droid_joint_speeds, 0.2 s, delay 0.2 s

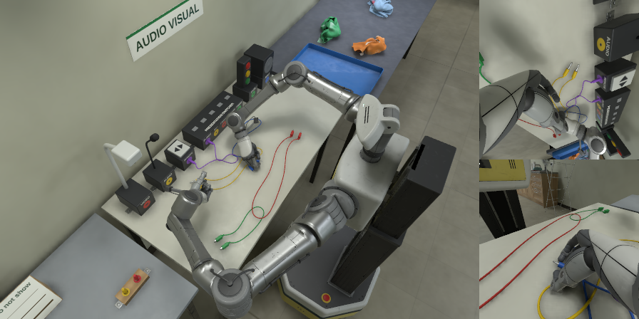R joints 94 31 -119 77 -18 71 96, 481 -18 4, -44 -27 -86, -51 86 0, 10, tips 17 32 122, 18 70 123, 7 47 80, -10 44 71. L joints 42 90 -52 104 -43 50 -70, 563 273 156, 30 -95 -8, 3 -7 100, 11, tips 17 -31 122, 18 -71 123, 7 -47 80, -11 -44 71. Torso joints 559. Base. Camera 49 790 1206, 34 -51 -79, -83 -56 0

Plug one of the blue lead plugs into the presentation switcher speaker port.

[-0.01, -0.06, 0.01, -0.11, 0.03, 0.06, -0.01, 0.88, 0.000, -0.005, -0.002, 0.000, 0.000, 0.000, 0.000, 0.000, 0.000, 0.000, 0.000, 0.000, 0.00, 0.00, 0.00, 0.00, 0.00, 0.00, 0.00, 0.89, 0.000, 0.000, 0.000, 0.000, 0.000, 0.000, 0.000, 0.000, 0.000, 0.000, 0.000, 0.000, 0.000, 0.000, 0.000, 0.00]
